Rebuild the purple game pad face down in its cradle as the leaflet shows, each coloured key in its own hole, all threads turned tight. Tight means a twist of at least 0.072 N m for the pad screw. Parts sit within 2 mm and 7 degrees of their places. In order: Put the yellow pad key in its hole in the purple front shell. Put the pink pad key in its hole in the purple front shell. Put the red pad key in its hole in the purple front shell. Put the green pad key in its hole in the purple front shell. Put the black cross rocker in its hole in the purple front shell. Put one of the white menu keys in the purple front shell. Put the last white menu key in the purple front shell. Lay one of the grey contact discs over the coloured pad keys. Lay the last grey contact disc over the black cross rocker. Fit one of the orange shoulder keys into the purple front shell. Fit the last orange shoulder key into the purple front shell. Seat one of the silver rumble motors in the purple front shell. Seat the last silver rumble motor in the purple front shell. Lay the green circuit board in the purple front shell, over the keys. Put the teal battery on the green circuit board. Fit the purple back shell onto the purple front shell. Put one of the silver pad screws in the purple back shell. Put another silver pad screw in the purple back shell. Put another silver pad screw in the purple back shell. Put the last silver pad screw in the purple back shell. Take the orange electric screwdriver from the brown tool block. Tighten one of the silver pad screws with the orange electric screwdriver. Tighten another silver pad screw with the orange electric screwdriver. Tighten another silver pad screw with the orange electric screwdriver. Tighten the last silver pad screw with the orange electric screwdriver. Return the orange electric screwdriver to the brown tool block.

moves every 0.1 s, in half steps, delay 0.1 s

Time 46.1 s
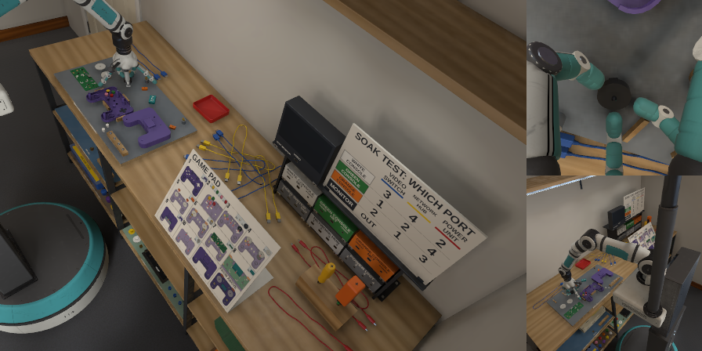C551 R398791595500600500473500596041t500472633i611464630m517523633r483523632l388464629e361653536

Rt500502500i501500499m499498500r501499500
Rt500506500m497496500r503496500
Rm497496500
Rt500505500m497496500r503496500
Rt500504500m497496500r503496500
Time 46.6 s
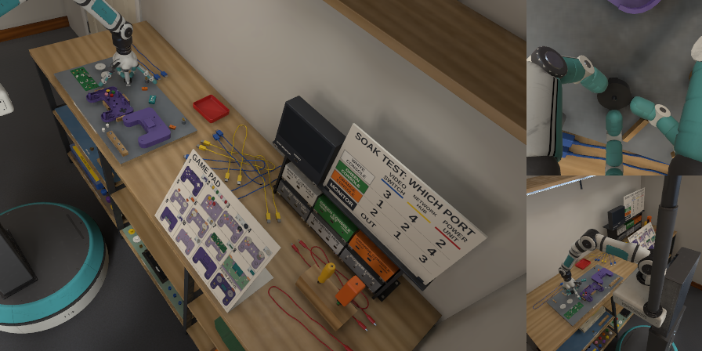C551 R398791595500600500473500596031t500477633i610464631m514519633r486519632l388464629e361653536

Rt500504500m497496500r503496500
Rt500500499m499499499r500500499
Rt500501498i500500499m499499498r501499498l502501502
Ri499500501l504501503
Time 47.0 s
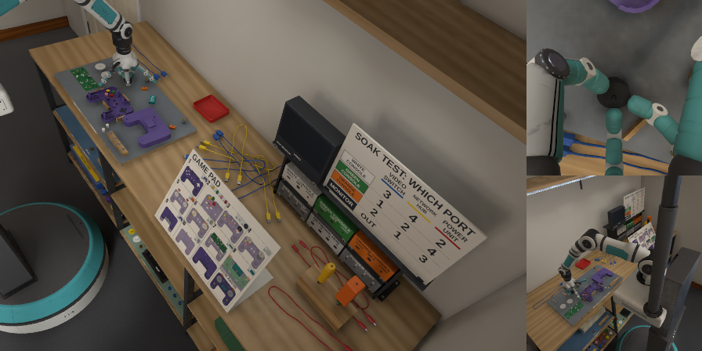C551 R398791595500600500473500596028t500478633i610464632m513518633r487518632l388464629e361653536

Rt500503499i498501502m498498499r502498499l504501504
Rl504501504
Ri499500501l504501503
Rl506502504
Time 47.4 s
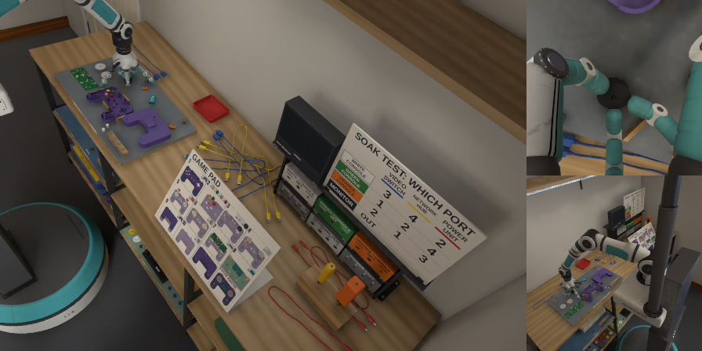C551 R398791595500600500473500596028t500478633i608465634m513518633r487518633l394465635e361653536

hold
R500492498l504501503
R500482498
R500472498
R498470496
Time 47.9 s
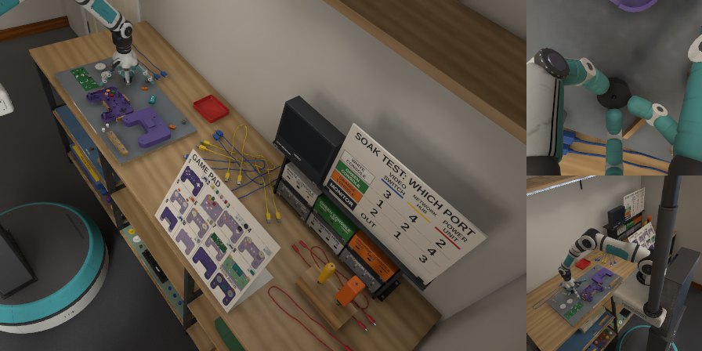C551 R398789595500600500473500596028t500478633i607465634m513518633r487518633l398467637e361651535

R498472496
R500480498
R500488498
hold
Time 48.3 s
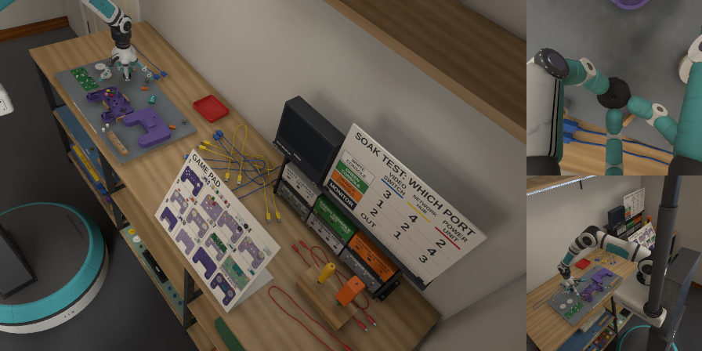C551 R398784595500600500473500596028t500478633i607465634m513518633r487518633l399467638e361647534

R500498498
hold
R500496498
R500484496
R500468494500498500500
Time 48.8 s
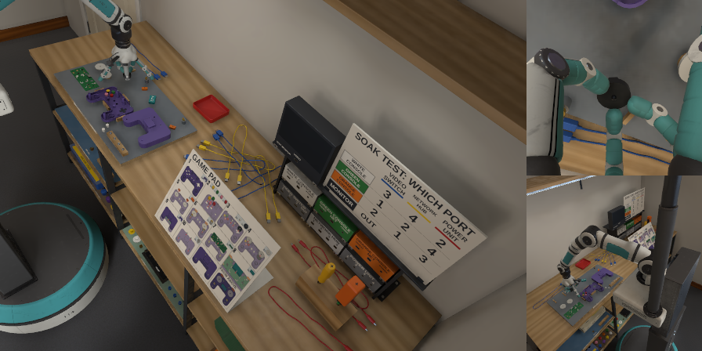C551 R398783595500600500473500596028t500478633i607465634m513518633r487518633l399467638e360646534

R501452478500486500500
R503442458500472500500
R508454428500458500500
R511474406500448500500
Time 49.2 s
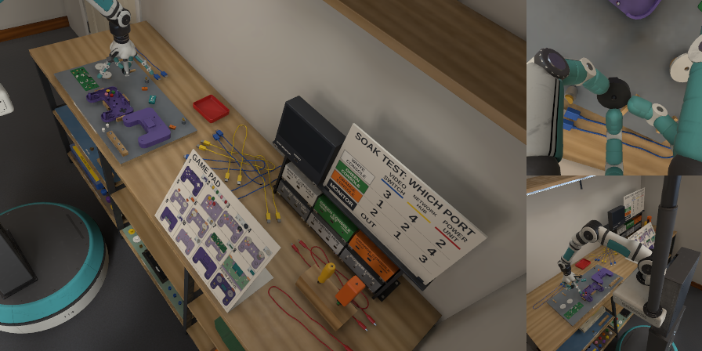C551 R398773588500600500459500591028t500478633i607465634m513518633r487518633l399467638e360634528

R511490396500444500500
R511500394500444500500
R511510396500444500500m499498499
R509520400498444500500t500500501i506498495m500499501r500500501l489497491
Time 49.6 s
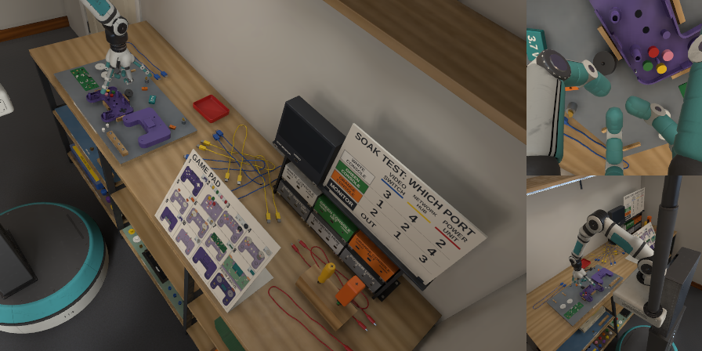C551 R401772566500600501425500566023t500481632i607465634m511516632r488516632l399467638e364625519

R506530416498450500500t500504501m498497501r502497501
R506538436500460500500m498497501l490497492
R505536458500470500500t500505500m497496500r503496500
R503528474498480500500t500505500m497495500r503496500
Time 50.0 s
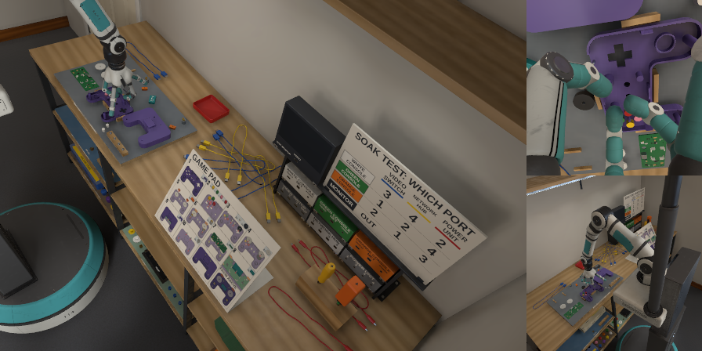C551 R402779549500600500407500536017t500484633i611464631m510513633r490514633l388464629e369626515

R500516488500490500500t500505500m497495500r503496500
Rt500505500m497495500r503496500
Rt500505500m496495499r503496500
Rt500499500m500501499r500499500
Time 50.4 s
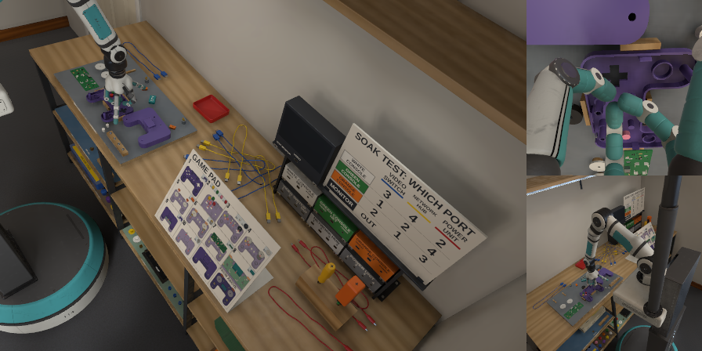C551 R403782547500600500404500529006t500490633i611464631m507508634r493510633l387463629e370628515

R500488498t500493500m503505499r498503499
R500476498t500489500m505509499r496507499
R500472498t500489500m506510500r494509500
R498474496t500489500m507510500r493510500
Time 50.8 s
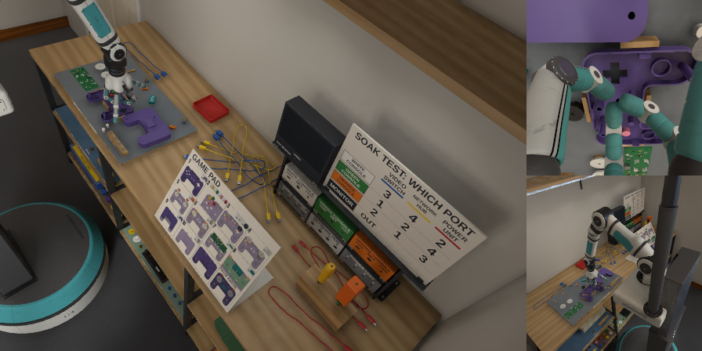C551 R403779547500600501404500529017t500483633i611464631m509513632r491513632l387463629e369625514

R498482496t500490500m506509500r494509500
Rr496506500
hold
hold
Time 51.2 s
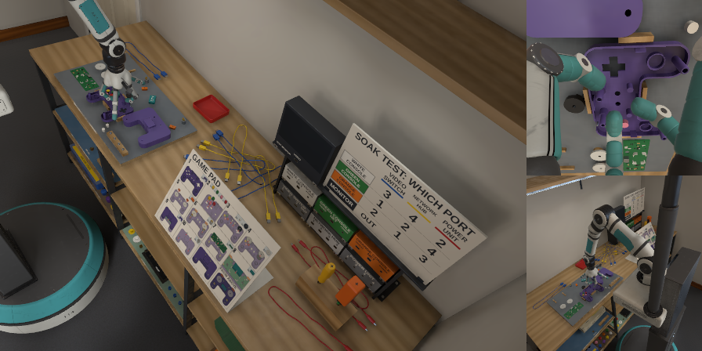C551 R402776547500600500404500529039t500472633i611464631m516522632r484522632l387463629e368623513

R502500506500502500500t500503500m500499500r500499500
R502502514500506500500t500507500m498496500r503496500
R501504520500510500500t500510500m495493500r505493500
R503506528500512500500t500511500m494492500r506492500
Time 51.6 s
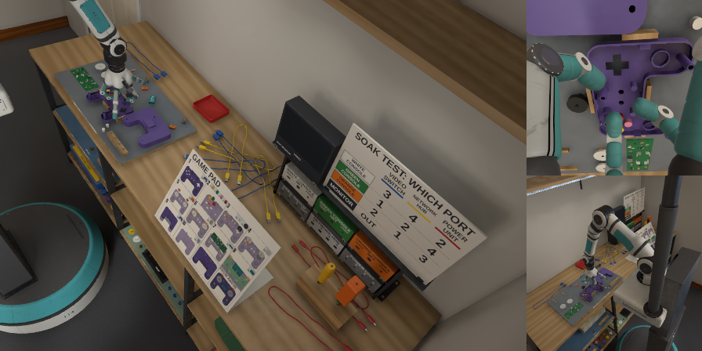C551 R403777550500600500405500532034t500476633i611464631m515521632r485521633l387463629e368625515

R505508534500514500500t500510500m493491500r507491500
R505510538500516500500t500501499i501500499m499499499r501498499l501500501
R505510540500518500500t500502499i499501501m498498499r502498499l504501503
R505508540500518498500t500502500i502500498m499498500r501498500l501500500
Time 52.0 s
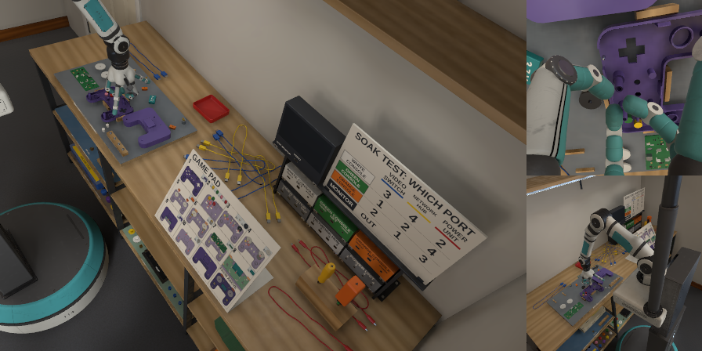C551 R404779558500600500410500543017t500485632i611464631m510514632r490513632l387463629e368630519

R505508538500516500500t500501500m500500501r501500500
R503508536502516500500t500501499i502499498m499499499r501499499l501500501
R503508532502514500500t500501500i503499497m499498500r501498500l498500499
R503506526500512500500t500501500m499499500r500499500l499500500
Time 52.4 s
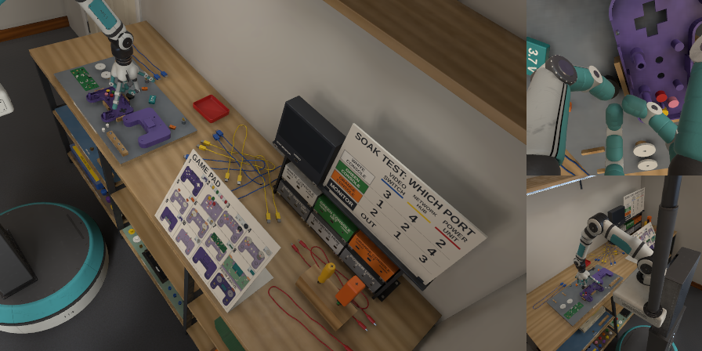C551 R405781566500600500415500553014t500486632i610465632m509513632r491513632l389464630e368634522

R503504518500508500500t500501500i501500499m499499500r500499500l503501503
R502502512502506500500t500500501i503499497m500499500r501500500l500500499
R500500506t500501500l499500499
Rt500501499i502499498m499499499r501499499l501500501
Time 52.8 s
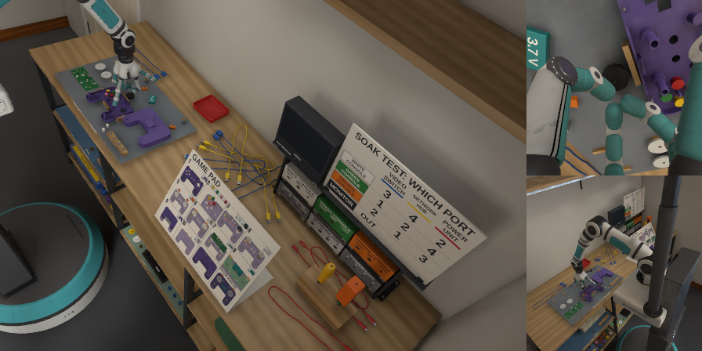C551 R406783571500600500420500560011t500487632i609465633m508511632r492511632l390464631e368637525

Rt500500501i504499496m499500500r500499500l498499499
Rt500499501m499499501r500499501
hold
R500508496
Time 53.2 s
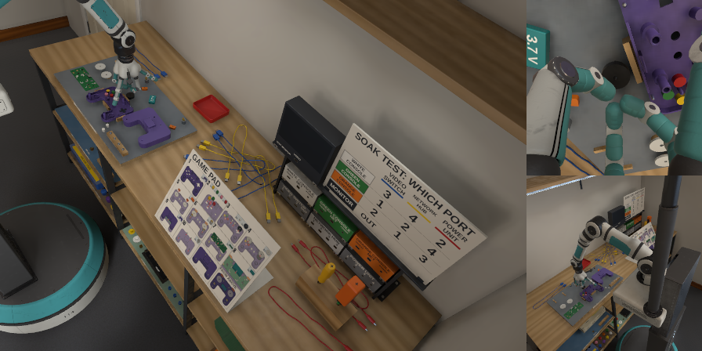C551 R405783571500600500420500559010t500487633i609465632m508511633r492511633l388464630e367637525

R500518496
R500526498
R500530498
R500522498
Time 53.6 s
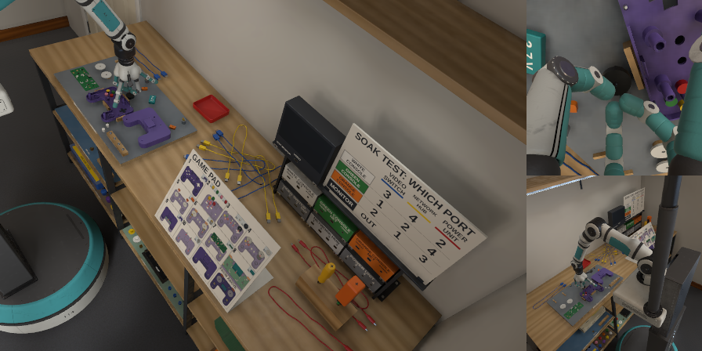C551 R405788571500600500420500559010t500487633i609465632m508510633r492510633l389464631e369642526

R500514498
R506504502
R512500506
R518500512
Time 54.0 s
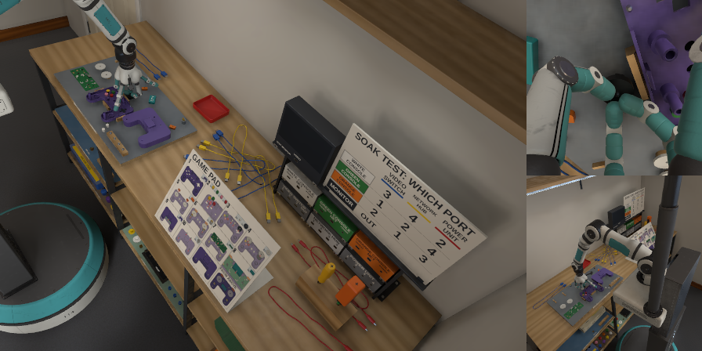C551 R406790572500600500420500559009t500487633i609465632m508510633r492510633l389464631e369644527

R520500513
R520500513m500501500
R518500512
R516500510
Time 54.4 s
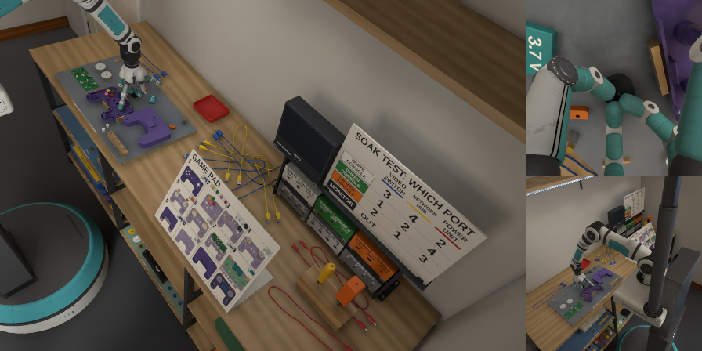C551 R411790575500600500420500559009t500487633i609465632m508510633r492510633l389464631e371647527

R514500508
R508492504
R502484498t500498500m500502500r499502500
R500482496m501502500
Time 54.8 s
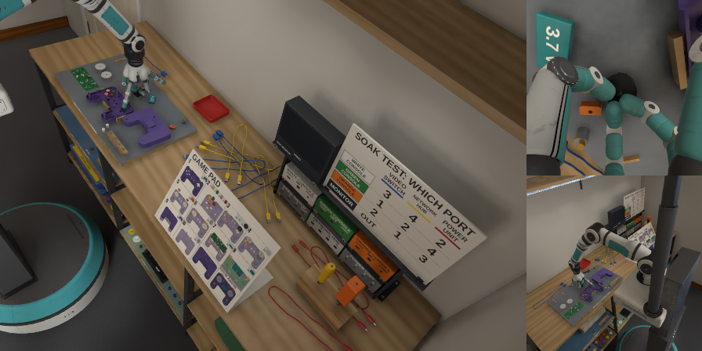C551 R413790577500600500419500559010t500487633i609465632m508510633r492510633l389464631e371648527

R498484496m501501500
R498484496t500497500m502503500r498503500
R500482496t500498500m501501500r499501500
R500482496t500495500m503504500r497504500
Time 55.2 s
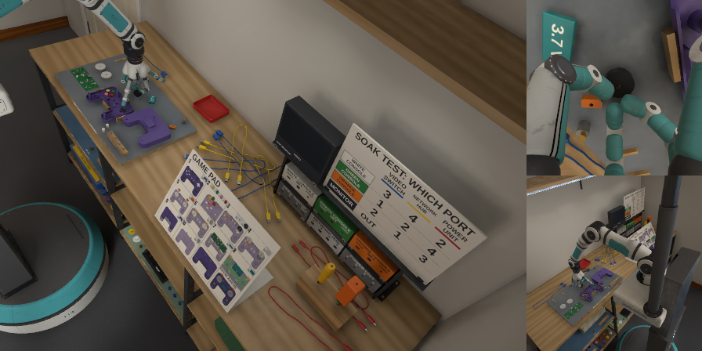C551 R413786577500600500420500559015t500484633i609465632m509513633r491513632l389464631e370645526

R498482496500496500500t500498500m501501500r499501500
R498486496500474500500t500496500m503504500r497504500
R500490496500450500500t500499500m501501500r499501500
R500492498500438500500t500496500m503504500r497504500
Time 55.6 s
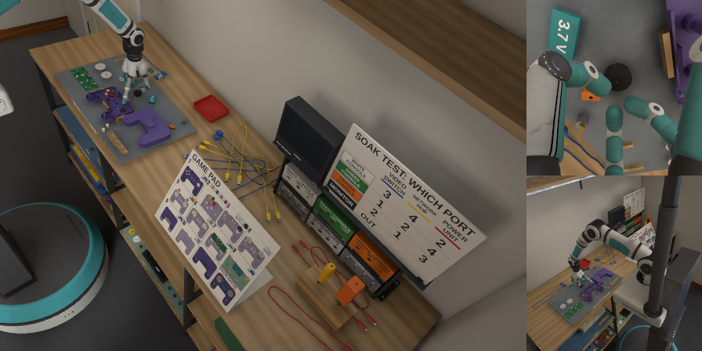C551 R412783577500600500412500547023t500481633i609465632m511516632r489515632l389464631e370642526

R500492498500432500500t500499500m501501500r499501500
R500492498500428500500t500496500m503504500r497504500
R500492498500430500500t500499500m501501500r499501500
R500492496500436500500t500495500m503504500r497504500
